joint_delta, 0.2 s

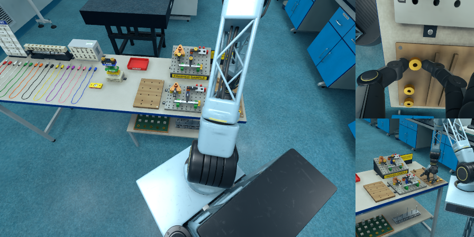R joints 44 40 -13 126 29 16 -42, 353 -413 24, -1 0 -100, 77 -63 0, 23, tips 0 -24 176, 30 122 159, 0 23 178, -30 124 157. Torso joints 626. Camera -3 165 877, 44 -29 -85, -55 -83 0

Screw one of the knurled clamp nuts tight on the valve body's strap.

R501499501500501498500483t500508496i500496503m500486495r500494505
